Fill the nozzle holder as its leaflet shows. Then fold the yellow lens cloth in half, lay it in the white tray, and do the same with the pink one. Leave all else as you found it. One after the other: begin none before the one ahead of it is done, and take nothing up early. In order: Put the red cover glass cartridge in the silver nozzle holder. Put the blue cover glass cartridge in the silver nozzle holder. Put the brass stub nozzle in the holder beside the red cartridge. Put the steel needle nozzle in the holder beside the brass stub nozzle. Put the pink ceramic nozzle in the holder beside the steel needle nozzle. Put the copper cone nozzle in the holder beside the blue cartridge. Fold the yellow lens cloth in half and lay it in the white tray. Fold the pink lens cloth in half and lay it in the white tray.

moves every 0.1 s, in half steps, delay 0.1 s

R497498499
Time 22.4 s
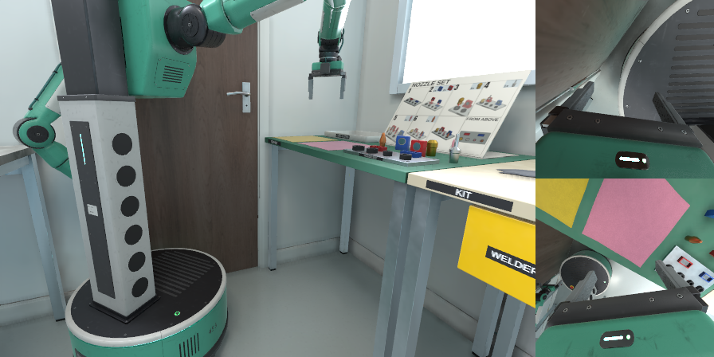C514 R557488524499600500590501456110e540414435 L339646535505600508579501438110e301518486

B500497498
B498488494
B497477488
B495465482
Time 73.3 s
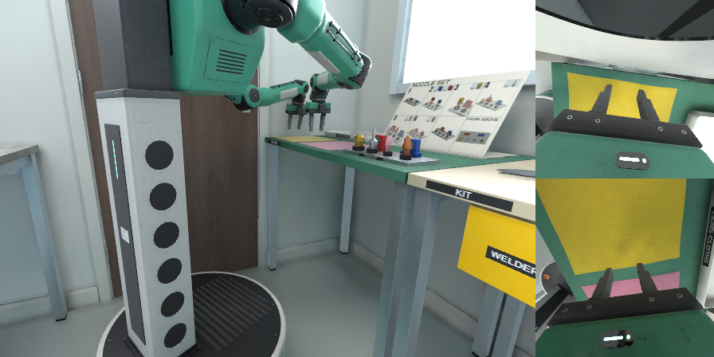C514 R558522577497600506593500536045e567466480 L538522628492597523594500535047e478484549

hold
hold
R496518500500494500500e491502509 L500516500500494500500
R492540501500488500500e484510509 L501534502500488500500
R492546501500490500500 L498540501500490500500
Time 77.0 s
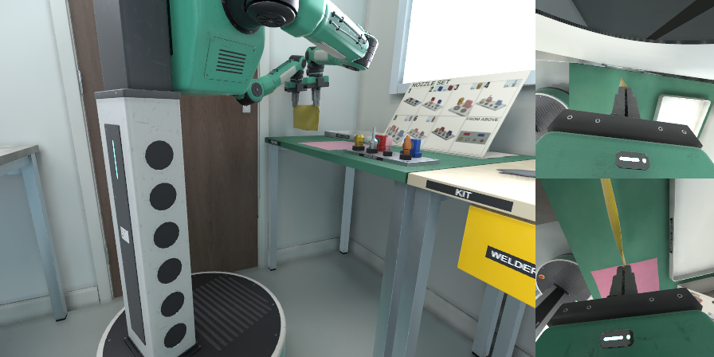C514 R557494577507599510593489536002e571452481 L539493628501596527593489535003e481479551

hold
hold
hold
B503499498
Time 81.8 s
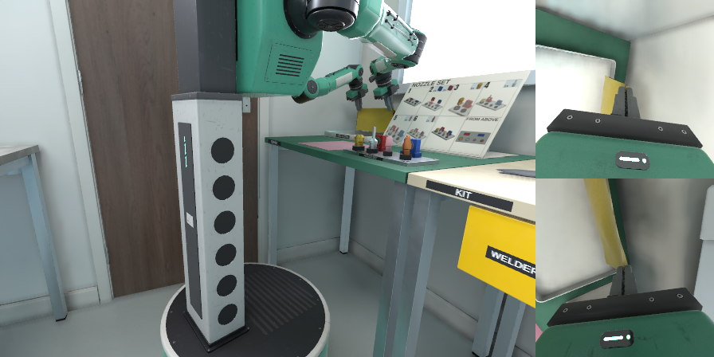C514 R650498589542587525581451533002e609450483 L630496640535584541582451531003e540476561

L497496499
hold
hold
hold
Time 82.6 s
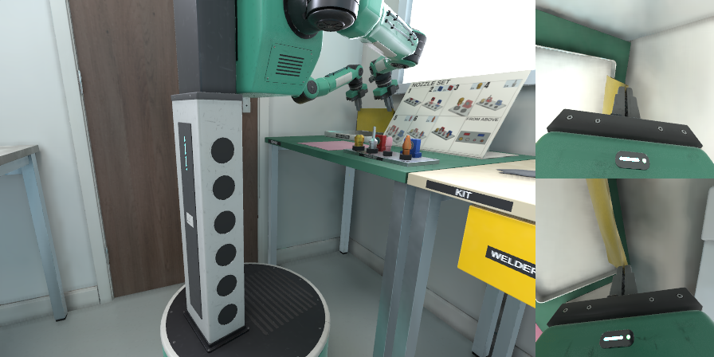C514 R649499589542587525581451533002e610450483 L629497639535585541582451531003e540477561

R462540484 L463542486
R461544482499500503500 L459542483499500503500
R459540483498500505500 L458540484498500505500
R459540481496500506500 L457540482496500506500
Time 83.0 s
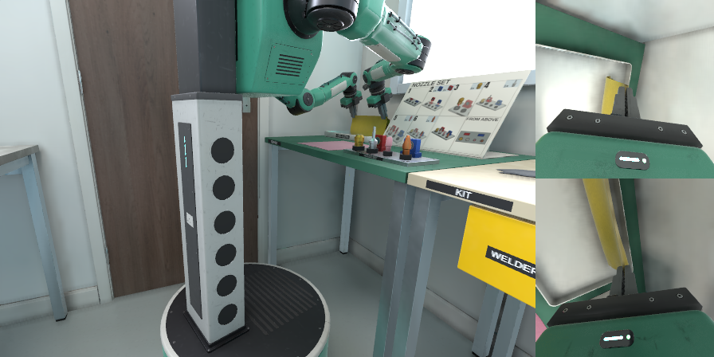C514 R641508586542588525581452533002e612455479 L621506637534585541582452531003e535490556

R458540480496500506500 L459540481496500506500
R459540481498500505500 L459538481499500507500
R461536482498500505500 L461538482499498507500
R464536483496500506500 L464538483498498505500
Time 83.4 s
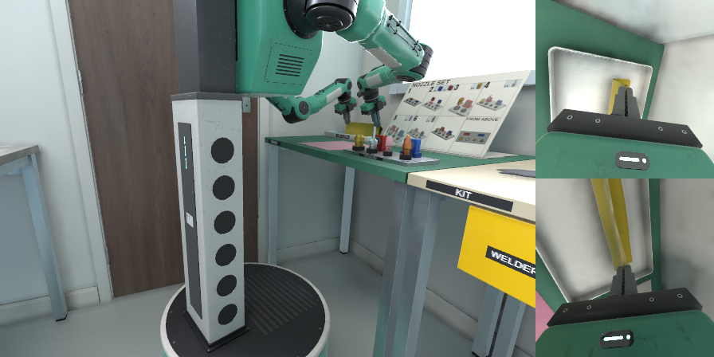C514 R632518582538590523583456534002e612461476 L612515633530587539584456532003e530499552

R467536486498500505500e495518498 L467536486498500505500
R470534487498500505500e496516495 L473534488498500505500
R475530487498500505500 L475530487
R477524488 L477522488499500503500
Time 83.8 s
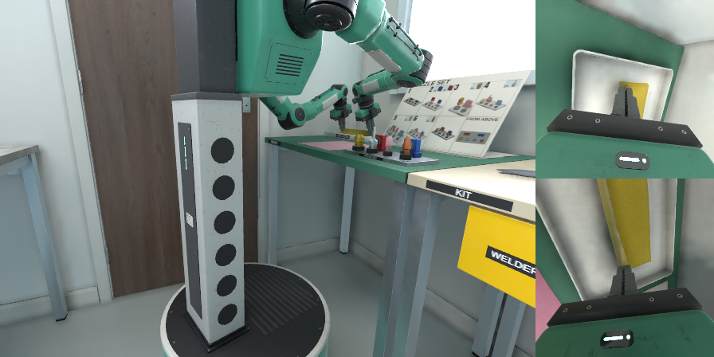C514 R625526580534592521585460535002e612465475 L605524630527589538586460533003e526505548

R481516491499500503510 L481518491498500505510
R483510492497500508509 L483508492495500509509
R483504492495500513508 L483504492494500511505
R480502489492500517500 L481502493494500516500
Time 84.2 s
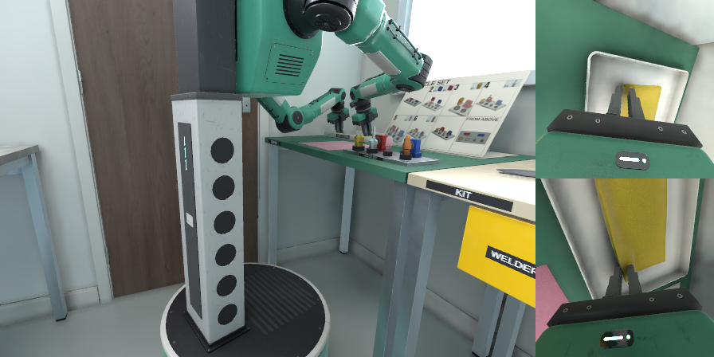C514 R621530578530593520586464535011e612468474 L601528628523590536587464534012e524507547

R477500488494500516500 L478500490494500516500
R478482490 L478482490
R482462490502500499500 L481462491500500500500
R488444492504500489500 L486444493505500491500
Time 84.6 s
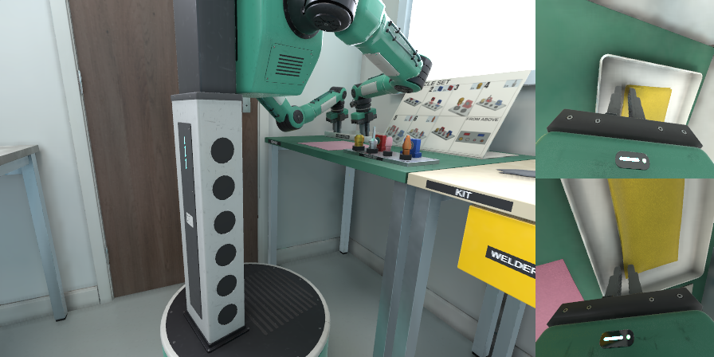C514 R617530576521597516589475537013e611469474 L597528627514593533590474535014e525507548

R491436495504500485500 L490436493507500486500
R492440497505500487500e511470500 L493440494504500485500
R497452497504500489500e510472498 L497452497503500488500
R498474496 L497474499
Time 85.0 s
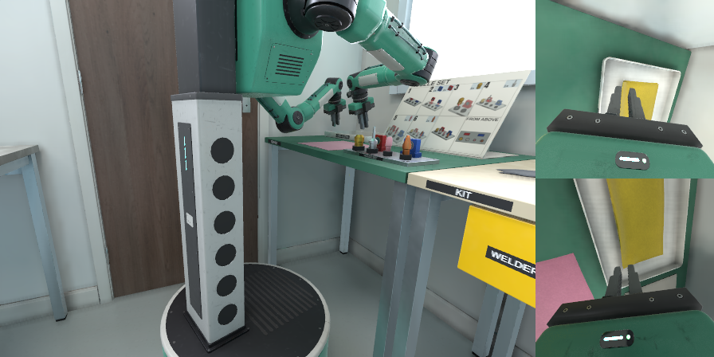C514 R615517575529594519587465536013e615463472 L595515626523591536587465534014e524508546

R499490498501500497500 L499490498502500499500
hold
hold
hold
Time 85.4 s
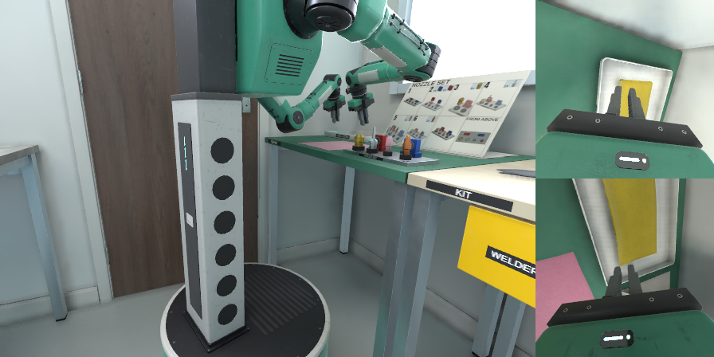C514 R615514575532593520586463535013e616461472 L595512626525590537586462534014e525508546

R497500499 L499500498
Re495498502 Le495492504
Re495492502 Le492486501
Re494488501 Le492480497
Re494486501 Le491478495
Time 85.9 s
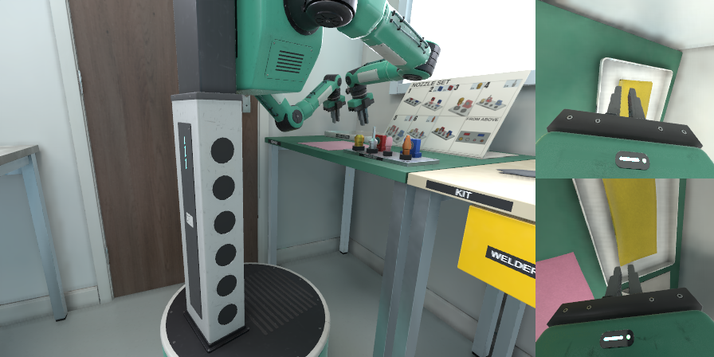C514 R615514575532593520586463535013e615460472 L595512626525590537586462534014e524506546

R499500498e492482501 Le491474495
Re492482501 Le489470496
Re490482502 Le489470496
R499498498e490482502 Le489470496
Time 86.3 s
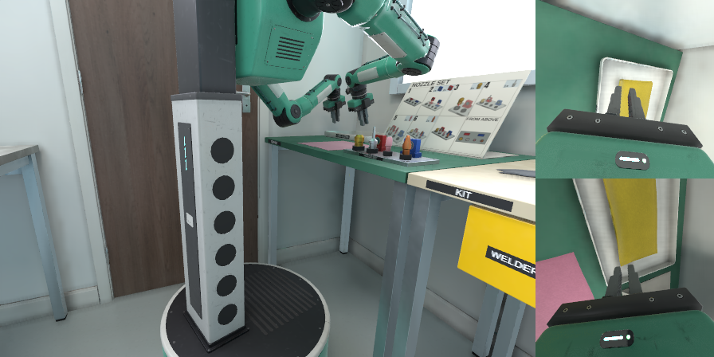C514 R615514575532593520586463535013e614456472 L595512626525590537586462534014e522501545

Re490480502 Le491468495
R499498498e490482502 Le492470497
Re491484504 Le493474499
Re493488503 L497496499e496478500
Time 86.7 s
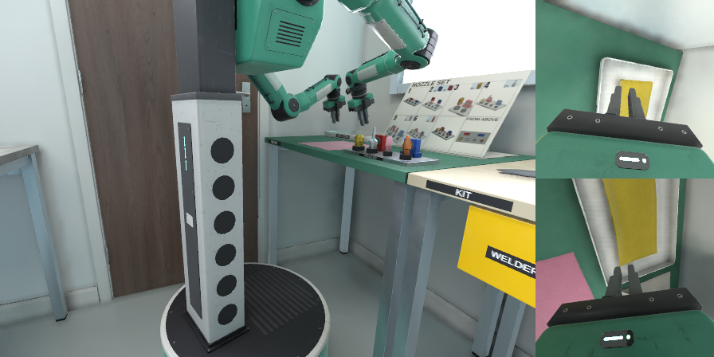C514 R615514575532593520586463535013e612452472 L595512626525590537586462534014e519495543

R499496498 Le498482501
hold
hold
hold
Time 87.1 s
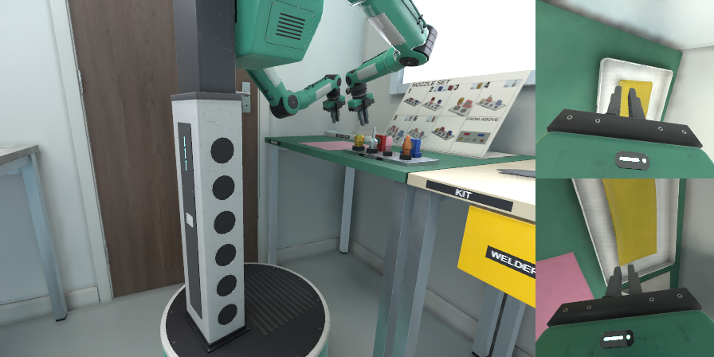C514 R615514575532593520586463535013e611450472 L595512626525590537586462534014e518492543

hold
hold
R487500475499500503503 L488500474499504503503
R475504450497500508509 L477504449497508508508
R465508423494502511500 L465508423497510512500
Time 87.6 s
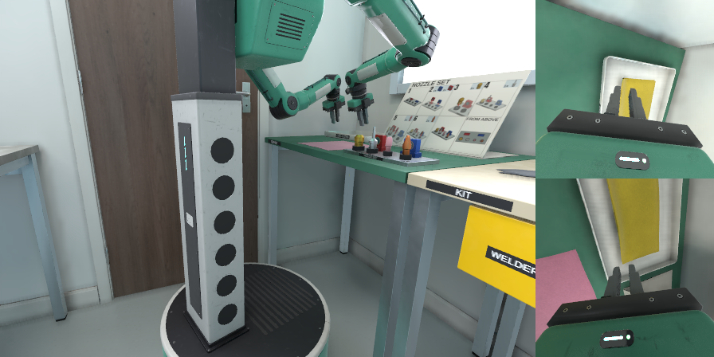C514 R613515572531593519586464536022e612450471 L593513623524590536588464532022e518493541

R460510406493502514506 L458510407496514515506
R454514398491502515500e529516432 L455512400497516517500e465532452
R451514397490502516505 L454514398495516518505e450534472
R451514397490502518500 L450516400495516518500e444532479
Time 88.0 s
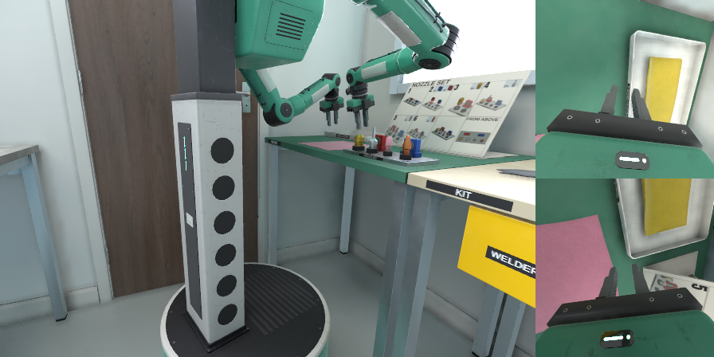C514 R604517552521597514590475536033e619454457 L585515603517593531594475523033e511500531

R452514399492502517506 L451516401495516518506e442530489
R451512397491502515500 L452514399495514518500e448526482
R451514397490500516505 L450516400493514519505e457522469
R454512402490500516500 L454514402492516517500
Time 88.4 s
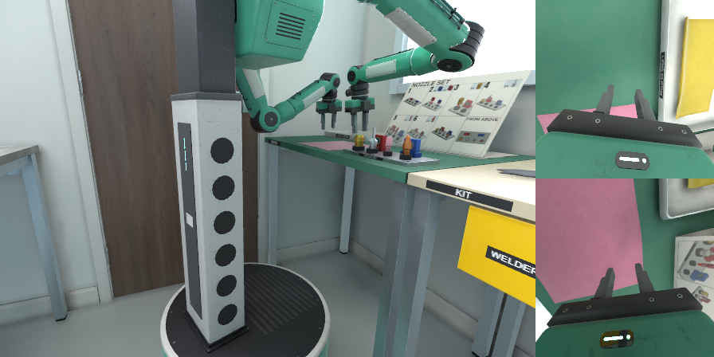C514 R594520530510599508592488536044e623457441 L574519581508596527598488513044e498507526

R456512408491502515500 L457512410494514516500
R462510427492502512500 L465510428495512513500
R475506450495502509500 L476506452497508508500
R487502477 L487502477
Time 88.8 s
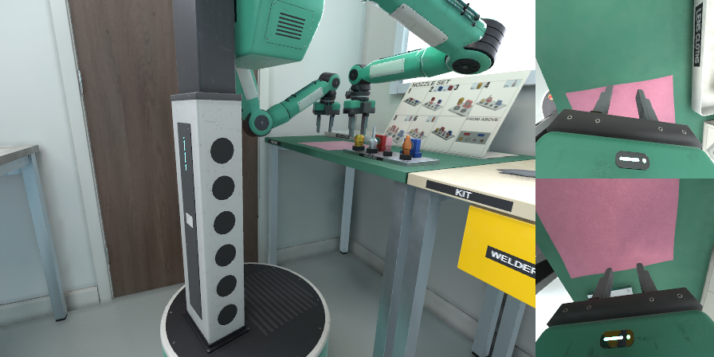C514 R586522512500600503593499536044e625460428 L566522563501597523600499503044e491510517

R495500494498500501503 L493500494499500503503
hold
L498500501
hold
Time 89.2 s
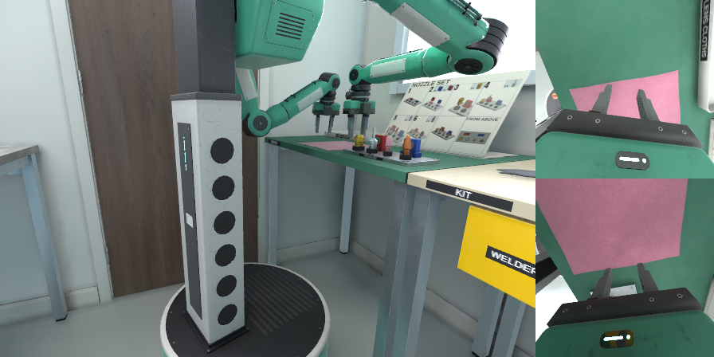C514 R585523511499600502594500535047e625461425 L565522562499597522600500503047e490511515

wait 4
R498498501 L498498501
R499498503 L499500503
hold
hold
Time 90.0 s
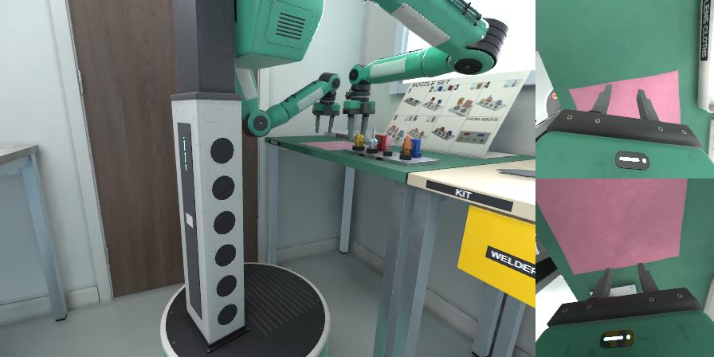C514 R585523511499600502594500535047e625461426 L565522562499597522600500503047e490511515

hold
R491520500500492500500 L497514499500494500500e493502510
R487540501500486500500 L497530499500488500500e490504507
R489546500 L497540499500490500500e488504499
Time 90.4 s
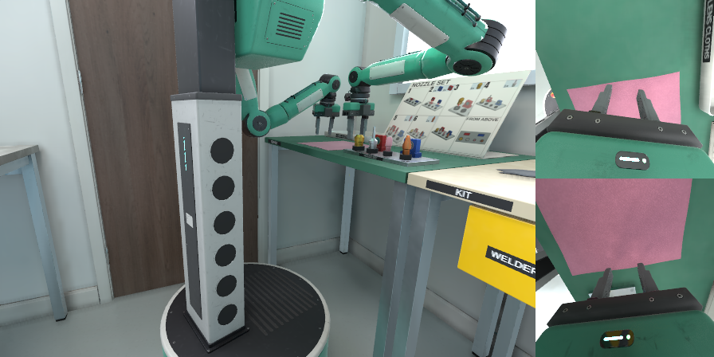C514 R585526511499600502592500539047e624461426 L565525562498597522600500506047e489511516

R494540501 L499538498499496498500
R496532500 L499530498
R497522499500500500488 L497522499500500500488
hold
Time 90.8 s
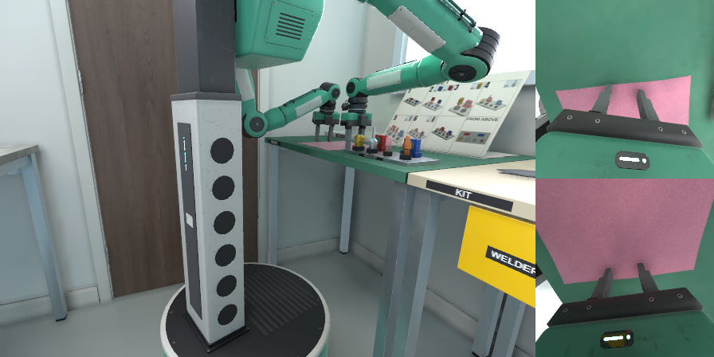C514 R584533511499600502591500541047e622465426 L565532562498598522600500509047e487512515

R500506500500500500490 L498504501500500500490
R502506499500502500490 L498504501500502500490
R500506500502504499490 L498504501500504500490
R500506500500506500490 L498504501500506500490
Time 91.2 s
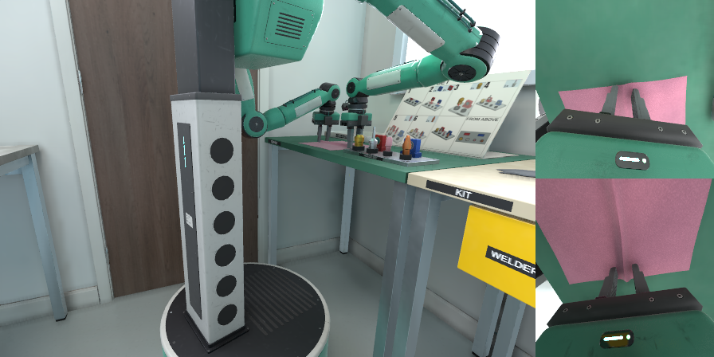C514 R584533511499600502591500541026e622465426 L565532562498597522600500508020e486512515

R500506500500506500490 L498504501500506500490
R499506498500506500491 L498504501500506500492
R497506499500504500492 L499504503500504500495
R497506499500502500495
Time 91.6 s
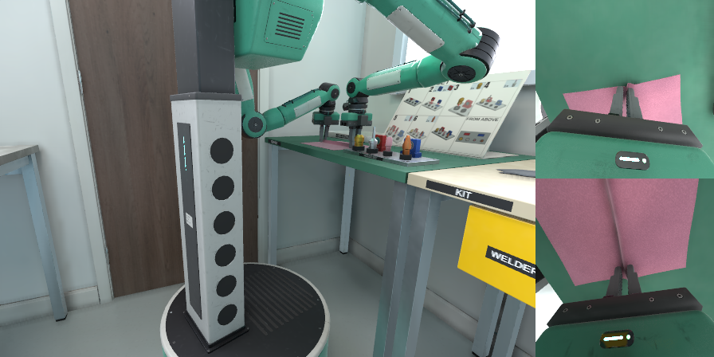C514 R584533511499600502593500537009e622466426 L565532562499597522600500504003e486512516

hold
hold
R497486499 L499484503
R497468499499502498500 L499466503
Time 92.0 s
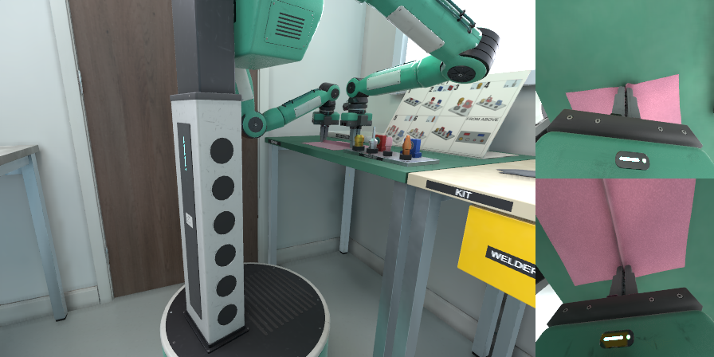C514 R584533511499600502593500537003e622466426 L565532562499598522600500504003e486512516

R499452498503502492500 L498450501503502492500
R498442496506500484500 L496442500506502484500
R498430496509500476500e516468510 L496430500511500475500
R497422499513500470500 L496420500513500470500
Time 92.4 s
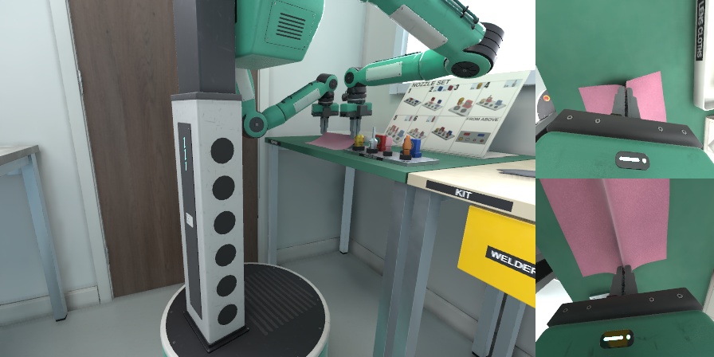C514 R584523511507600505593492536003e624463426 L566521562507597525600492503003e486512516

R498416501513500466500 L496416500514500467500
R501418502512500464500 L496416502513500466500e482504499
R503424507512500464500 L500424509513500466500
R508436518512500468500 L506434519514500467500
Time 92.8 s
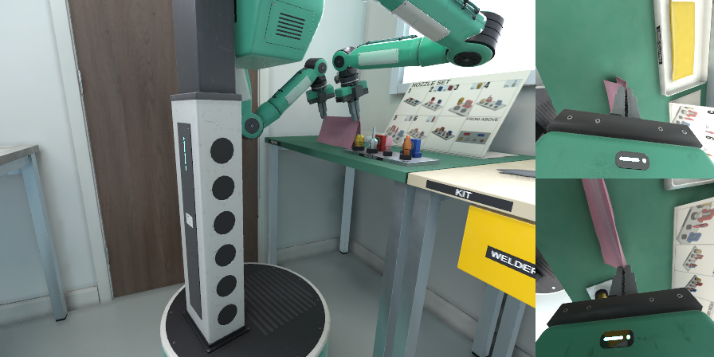C514 R584505512532594516587465534003e626456431 L565503562531589534594467501003e482513514

R520450544507500477500 L520450544510498478500
R532466567505500487500 L533466568506498489500
R542484584502500495500 L542484584504500494500
R549496590501500497500e495478546 L545496589e537484562
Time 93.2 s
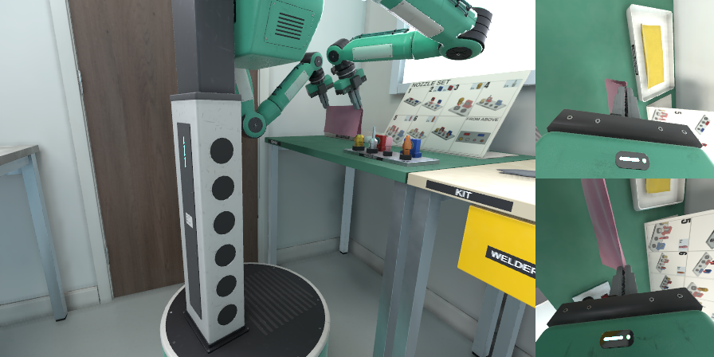C514 R590496523545587521581451531003e627450441 L571494573543581539589454499003e485512518

R549502590 L546502591501500497500e538482564
R550500587501500497500 L549502588e540478559
R556500584 L554500585501500497500e543474557
R560500585501498497500 L557498586503498497500
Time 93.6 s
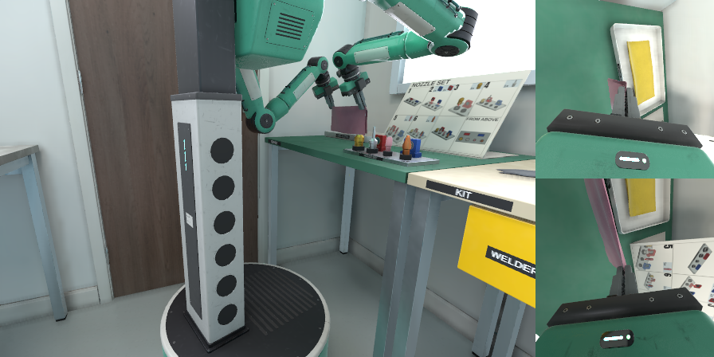C514 R601496542546586521580449531003e625446451 L582494593544581540588453499003e494508531

R563500581 L560500583
R565500580502500499500 L562500579
R568500577502500499500 L565500576501500497500
R571500575503500497500 L568500577503500497500
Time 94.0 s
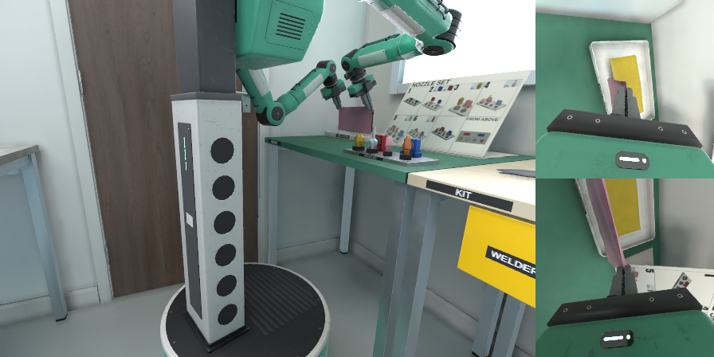C514 R615497561547586521580449531003e621444460 L595494611545580540587451499003e504501542

R575500569e478484547 L571500573
R577500568 L573500570501500497500
R580500565501498497500 L575500565501500497500
R579500559 L574498561
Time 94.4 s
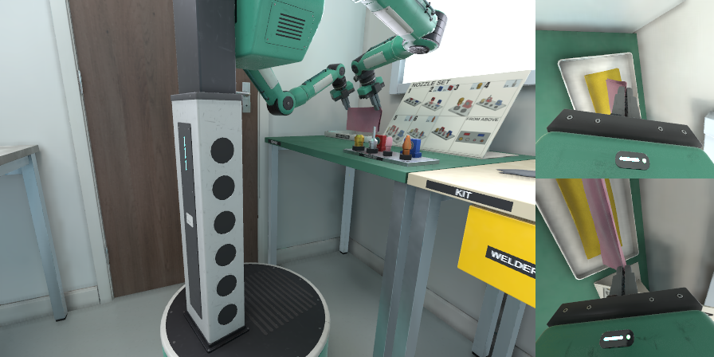C514 R631497577548585522579447531003e616441471 L612495627546579541586450499003e515490553

R572500548 L567498551504500498500
R565498541504500498500 L561498543
R552500531 L548500533
R540500521501500497500 L535498524501498497500
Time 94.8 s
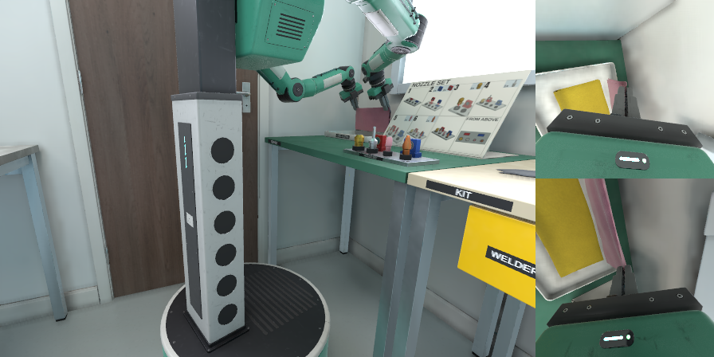C514 R646497588549584523578446531003e608439482 L626495638547578542586449498003e525476561

R521500508 L518498511
hold
R502498495
hold
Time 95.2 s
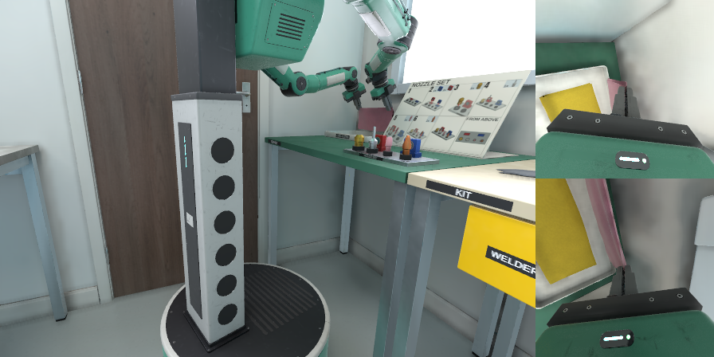C514 R649497591550584523578445531003e603438487 L630495640548577542585448499003e529470563

hold
hold
hold
hold
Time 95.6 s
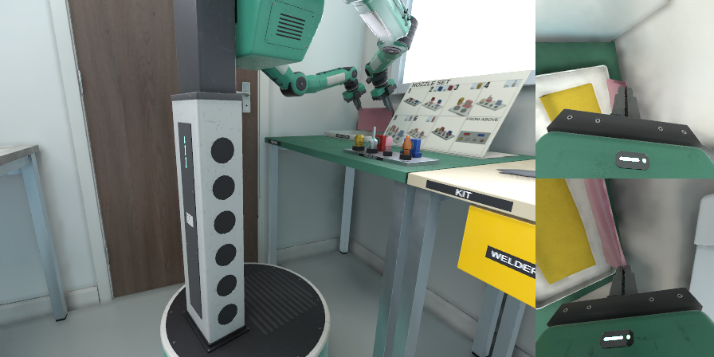C514 R650497591550584523578445531003e603438487 L630495640548577542585448499003e529470563

hold
hold
hold
hold
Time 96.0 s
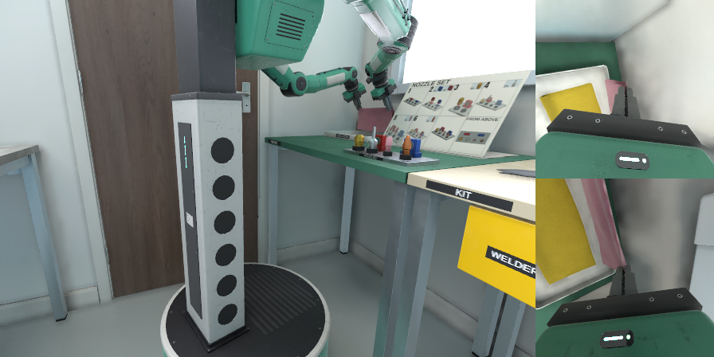C514 R650497591550584523578445531003e603438487 L630495640548577542585448499003e529470563

hold
hold
hold
hold
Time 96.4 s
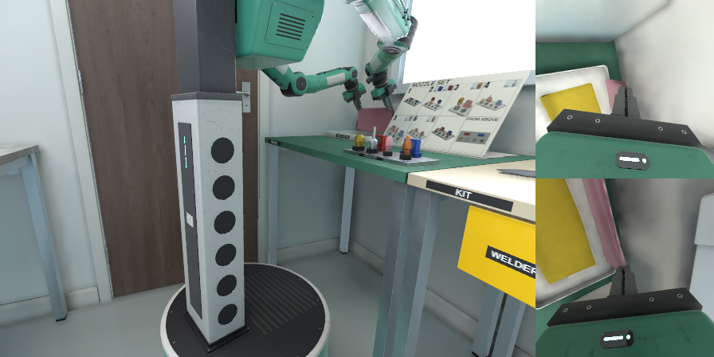C514 R650497591550584523578445531003e603438487 L630495640548577542585448499003e529470563

hold
hold
hold
hold
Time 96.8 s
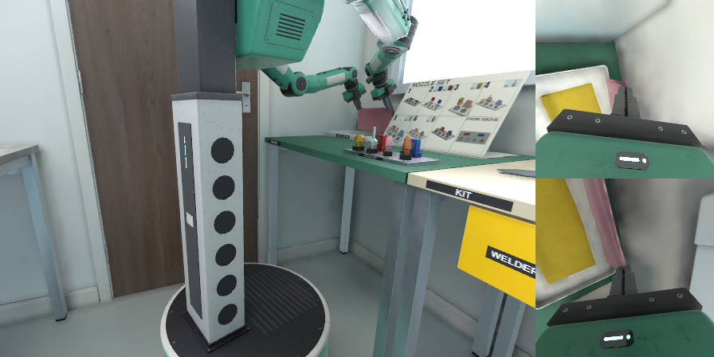C514 R650497591550584523578445531003e603438487 L630495640548577542585448499003e529470563

hold
hold
hold
hold
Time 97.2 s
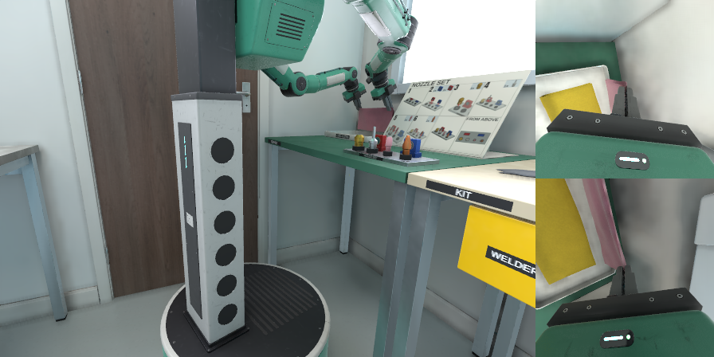C514 R650497591550584523578445531003e603438487 L630495640548577542585448499003e529470563

hold
hold
hold
hold
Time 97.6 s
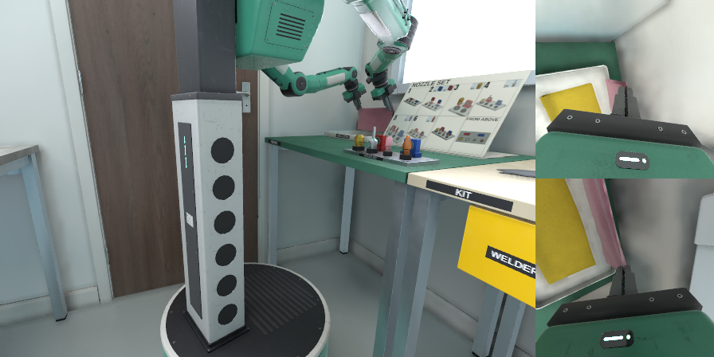C514 R650497591550584523578445531003e603438487 L630495640548577542585448499003e529470563

hold
hold
hold
R487512491 L486512493
R474528486 L473530488
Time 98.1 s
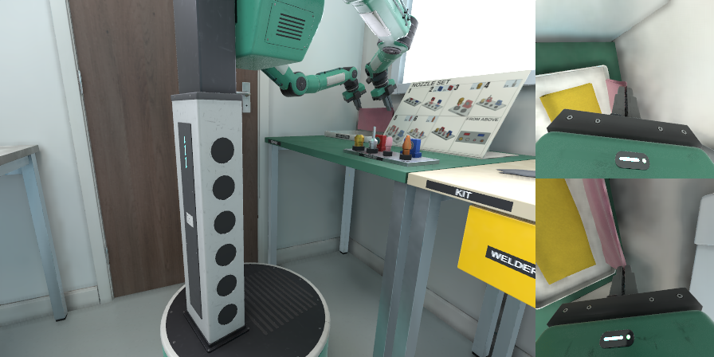C514 R650497591550584523578445531003e603438487 L630495640548577542585448499003e529470563

R466540483 L465540485
R463542482e500522491 L462540484501500502500
R460542481498500505500e499520492 L459542483498500505500
R458542480497500508500e496522495 L457542482497500508500
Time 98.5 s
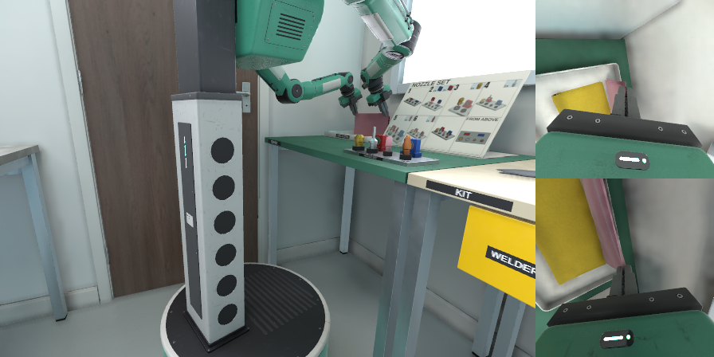C514 R643505588550584523578445531003e605443483 L624503638547578542586448499003e523479560

R456542480496500511500 L457540482498500510500
R458540480496500511500 L457538482496500511500e475522498
R458538480495500509500 L459540483496500511500
R460538481495500509500 L459540483498500510500
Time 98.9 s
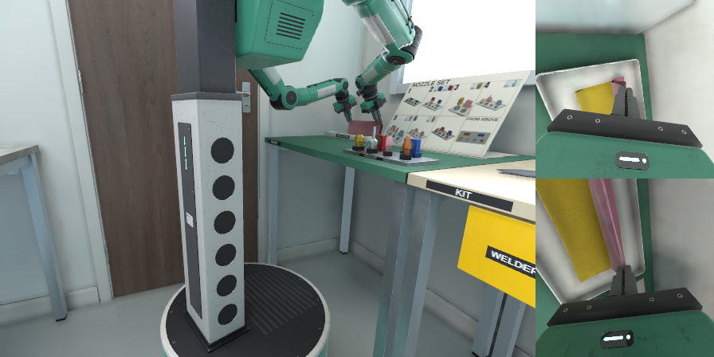C514 R634515584544587521581452532003e605448481 L615512634542582540589454500003e517485558

R463538482495500509500 L462538484498500510500
R468536484497500508500 L467534486497500508500
R472532486497500508500 L473532488497498508500
R475530487497500508500 L475530487497498508500
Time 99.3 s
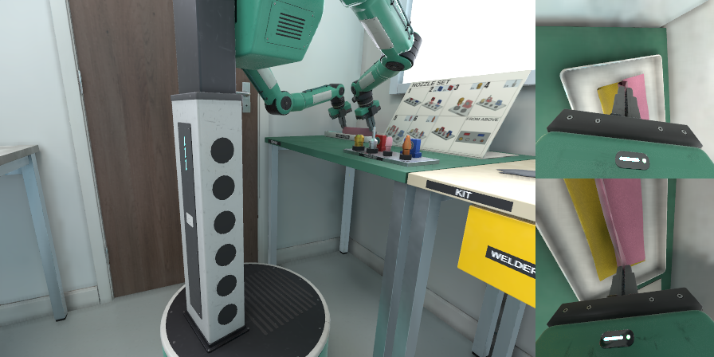C514 R627523581538591518584458534003e604453479 L607521631537585537592460501003e512490556

R479524488498500505500 L477524488498500505500
R482518489498500505509 L481518491498500505509
R482508490495500509500 L483510492498500510500
R483502492495500513500 L486504493495500513500
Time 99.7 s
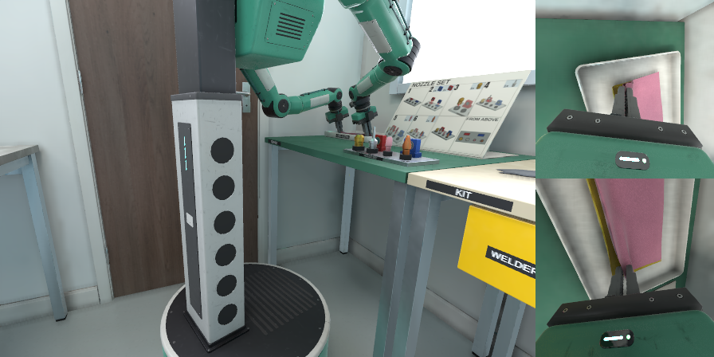C514 R622529579534593517586463535012e603456478 L602527629533587536593464502011e510493554

R478502490494500516500 L481502491492500517500
R476498487494500516500 L477498488492500517500
R477482488 L479482488497500508500
R482462490499500498500e514484496 L482462490502500499500
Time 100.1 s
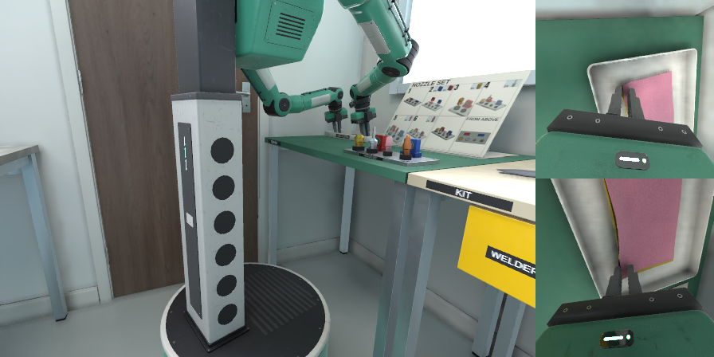C514 R618530577523596512589474536012e602457479 L598528627522592532597475504012e511491556

R488444492504500489500e523476492 L486444493505500491500
R491436495507500486500 L491436495507500486500
R496442495507500486500 L494440496507500486500
R497452497504500489500 L497450497503500488500
